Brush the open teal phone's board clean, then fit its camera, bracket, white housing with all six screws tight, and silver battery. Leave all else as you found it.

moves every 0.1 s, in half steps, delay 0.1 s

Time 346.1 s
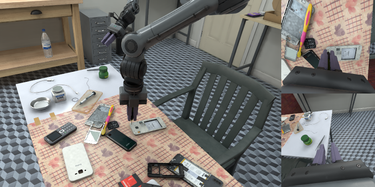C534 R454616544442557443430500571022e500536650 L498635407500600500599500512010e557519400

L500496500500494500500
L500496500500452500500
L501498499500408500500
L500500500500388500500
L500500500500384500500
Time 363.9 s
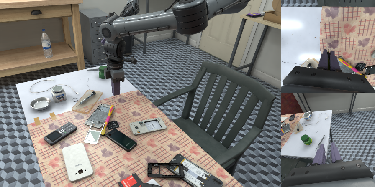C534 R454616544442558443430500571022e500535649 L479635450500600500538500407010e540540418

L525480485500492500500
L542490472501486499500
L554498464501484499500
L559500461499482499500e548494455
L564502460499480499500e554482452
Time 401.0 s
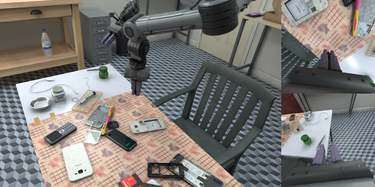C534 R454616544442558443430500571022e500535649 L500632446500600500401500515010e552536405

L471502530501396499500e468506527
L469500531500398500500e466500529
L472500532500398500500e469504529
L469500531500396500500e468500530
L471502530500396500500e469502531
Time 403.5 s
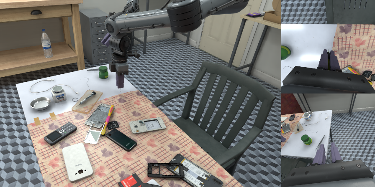C534 R454616544442558443430500571022e500535649 L482636465500600500538500408010e536541424

L503476497
L513478485501496499500
L525484468501490499500
L537492452500484500500
L547498442500482500500
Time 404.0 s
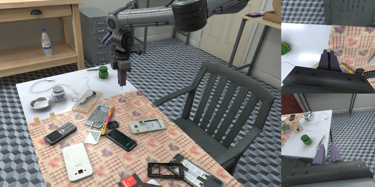C534 R454616544442558443430500571022e500535649 L487631459500600500545500411010e541539416

L549502441500482500500e554496447
L547504442500480500500e551492452
L549502441500480500500
L550500440500480500500
L550500437500480500500
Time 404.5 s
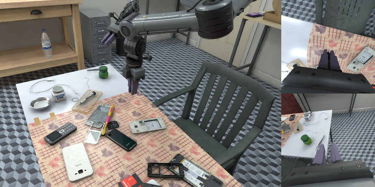C534 R454616544442558443430500571022e500535650 L501631442499600500561500421010e557538402

L550502437500480497500
L549502441500480497500
L546502444500480500500
L547502442499482501500
L550502437500482500500e566486474
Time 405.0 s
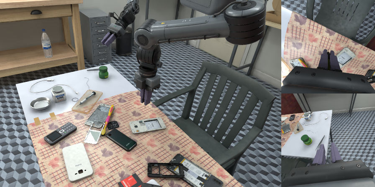C534 R454616544442558443430500571022e500535650 L514632425500600500575500433010e574537394

L550502437500480500500e566484477
L549500438500478500500e564486481
L550502440500480500500
L549502441500480500500
L540504452500484500500
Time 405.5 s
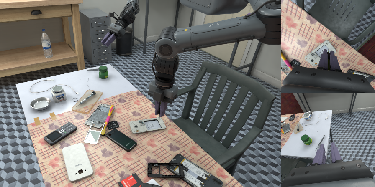C534 R454616544442558443430500571022e500535649 L528632408500600500586500449010e592533389

L527506467500490500500
L512510483
L502510496500498500500
hold
hold
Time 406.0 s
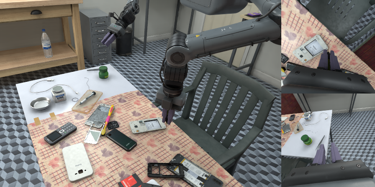C534 R454616544442558443430500571022e500535649 L532634404500600500589500454010e596534388

L500500500
hold
hold
hold
hold
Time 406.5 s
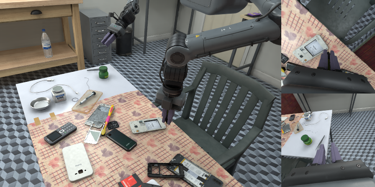C534 R454616544442558443430500571022e500535649 L532634404500600500589500454010e596534388

hold
L500502500
L497502500
L494502503
L490500507
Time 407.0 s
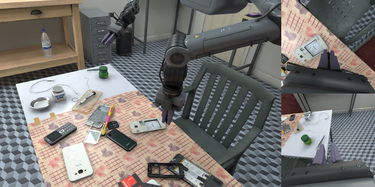C534 R454616544442558443430500571022e500535649 L531635404500600500589500454010e595534388

L491500505
L494500503
L497500503
hold
hold
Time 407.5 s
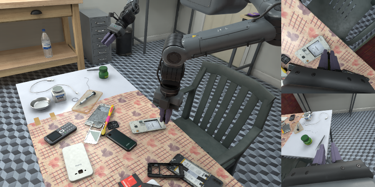C534 R454616544442558443430500571022e500535649 L530635405500600500589500454010e594534389

hold
L501498499
hold
L501500499
L501500499
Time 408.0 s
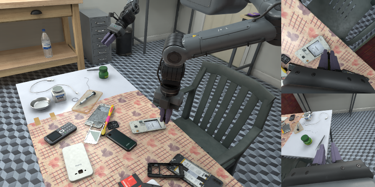C534 R454616544442558443430500571022e500535649 L530635405500600500589500454010e594534389

hold
L501500499
L501500499
L501500499
hold
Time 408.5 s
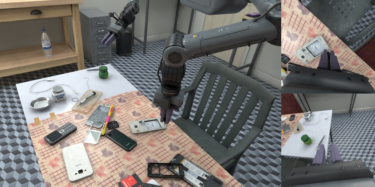C534 R454616544442558443430500571022e500535649 L530635405500600500589500454010e594534388

hold
hold
hold
hold
hold
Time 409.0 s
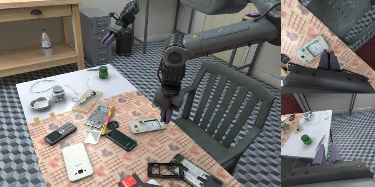C534 R454616544442558443430500571022e500535649 L530635404500600500589500454010e594534388

hold
hold
L501498499
L502496496
L506496486
L509498478
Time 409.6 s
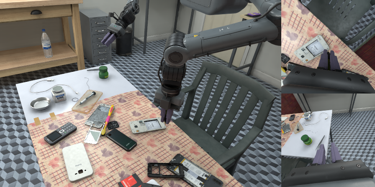C534 R454616544442558443430500571022e500535649 L531634403500600500589500454010e595534388

L511500476
L508500482
L505500490
hold
hold
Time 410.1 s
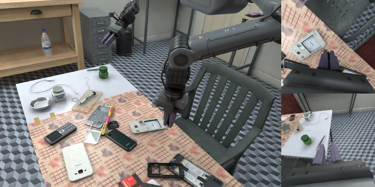C534 R454616544442558443430500571022e500535649 L533634399500600500589500454010e598533388

hold
L497506500
L496512501
L496512501
L497510500
L500508500
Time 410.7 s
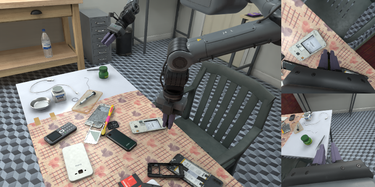C534 R454616544442558443430500571022e500535649 L532636399500600500589500454010e597534388

L503504500
hold
L503500500
L503498500
L501494501
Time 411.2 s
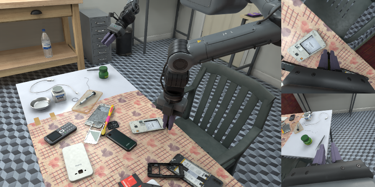C534 R454616544442558443430500571022e500535649 L532637399500600500589500454010e597534388

L498484504
L497478511500498500500
L495484518
L495494521500498500500e489494500
L497504514500498500500
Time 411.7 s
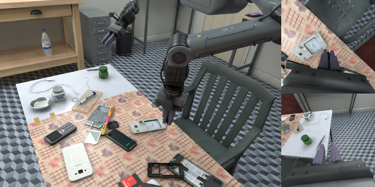C534 R454616544442558443430500571022e500535649 L532633403500600500589500455010e596533388

L500508506
hold
hold
hold
hold
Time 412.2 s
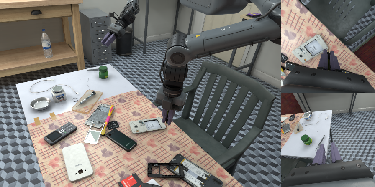C534 R454616544442558443430500571022e500536650 L532634404500600500589500455010e596533388

hold
hold
hold
hold
hold
